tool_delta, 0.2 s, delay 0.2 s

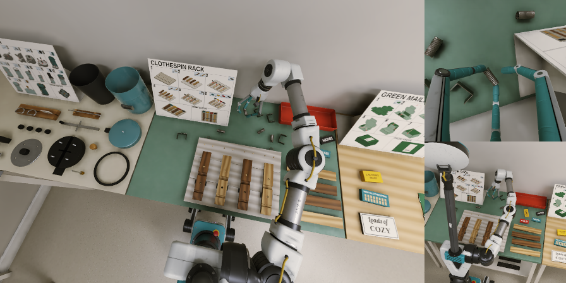R 173 766 468, -26 96 -5, -63 -13 77, 41, tips 0 -30 199, 18 11 197, -25 17 199. Base. Camera 1633, 0 93 36, 100 0 0

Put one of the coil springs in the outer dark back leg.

R596482454507500472485t500506499i501500500m506491498 B500500500
